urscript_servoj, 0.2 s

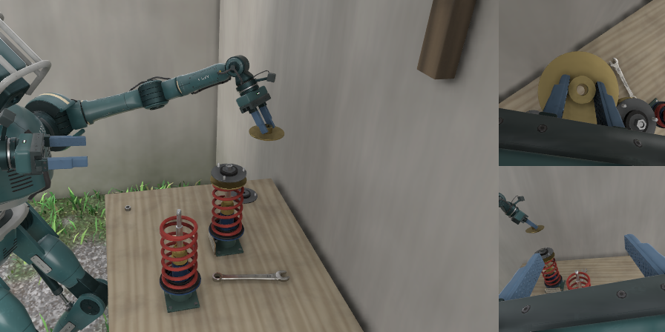R joints 66 62 -13 137 -108 66 32, 406 -183 517, 84 54 -7, 55 -83 11, 110. L joints 103 32 -66 34 -100 83 -16, 699 363 383, 55 -18 -81, -30 -95 1, 33. Torso joints 301. Base. Camera 946 -961 1005, -19 85 -49, 97 25 6
servoj([1.1598, 1.0820, -0.2263, 2.3924, -1.8809, 1.1567, 0.5563]) # right
rq_move(0) # right
servoj([1.7995, 0.5645, -1.1508, 0.5980, -1.7374, 1.4402, -0.2840]) # left
rq_move(178) # left
set_torso([0.301])
set_base([0.000, 0.000, 0.0000])

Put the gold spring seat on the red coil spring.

servoj([1.1602, 1.0827, -0.2253, 2.3934, -1.8796, 1.1570, 0.5568]) # right
servoj([1.8959, 0.4971, -1.1554, 0.5326, -1.7386, 1.5095, -0.2914]) # left
rq_move(255) # left
set_base([0.000, 0.000, -0.0001])
